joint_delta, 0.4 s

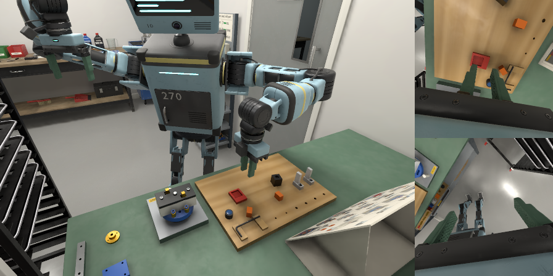R joints 138 47 -84 98 118 -115 58, 410 -257 410, 0 0 -100, 0 -100 0, 110. L joints 115 61 -101 110 -87 86 -1, 447 319 139, 0 0 -100, 76 65 0, 27. Torso joints 480. Base. Camera 1008 296 603, -83 -16 -53, -19 98 0

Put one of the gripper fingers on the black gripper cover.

R500500500500500500500500 L492649508535480518374500
